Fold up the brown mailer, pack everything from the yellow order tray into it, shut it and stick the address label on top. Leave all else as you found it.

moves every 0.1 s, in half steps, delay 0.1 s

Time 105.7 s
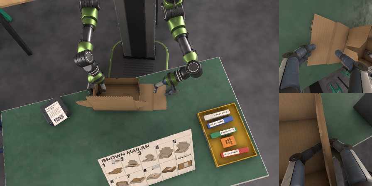C569 R421847384479587456402482511003t500485642i512505648m488505648e418790497 L513843385454586478413451490056t500534645i512467646m488455647e528791479

Lm500549487
Rt500510496
Lm500547486
Lm500534486
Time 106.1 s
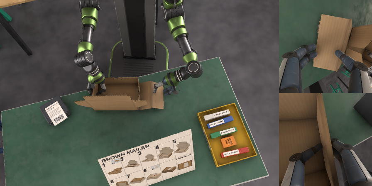C569 R421847384479587456402482511003t500485641i512505648m488505648e418790497 L512843385452585478414450491045t500534645i512467646m488477645e528791479

Ri500480489 Lm500523489
Lt500496500m500518491
Lm500514493
Lt500493500m500511494
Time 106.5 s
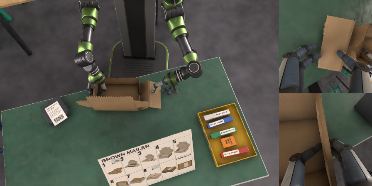C569 R421846384479587456402482511003t500485641i512505648m488505648e418790497 L511843385450584478416447491046t500538645i512467646m488483644e528791479

Lm500508496
L502502501t500495500i500498500m500504497
L516500499m500503498
L527498498t500498501m500501499
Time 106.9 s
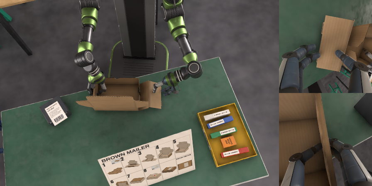C569 R421847384479587456402482511003t500485641i512505647m488505648e418790497 L512843385450584478416447491045t500534645i512466646m488479644e528791479

L534496495m500499500
Rt500512495i500481490m500481489 L538492496t500502500m500496501
L544492498t500503500m500495502
L537494501m500495502
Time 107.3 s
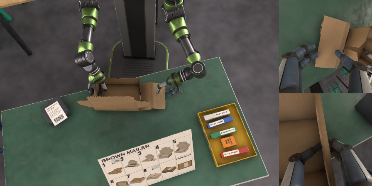C569 R422847384480587456402483511003t500484642i512504647m488504648e418790497 L517842384450584478415448490047t500534646i512465646m488475644e528791477

Ri500483491m500482490 L524496501m500493502
Lm500493501
Lm500494500
Lm500496500
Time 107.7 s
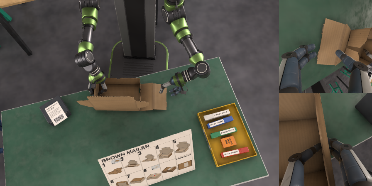C569 R422847384480587456402483511003t500484642i512504647m488503647e418790497 L521842384450584478415448490052t500536646i512465646m488468646e529791476

hold
hold
hold
L502498504
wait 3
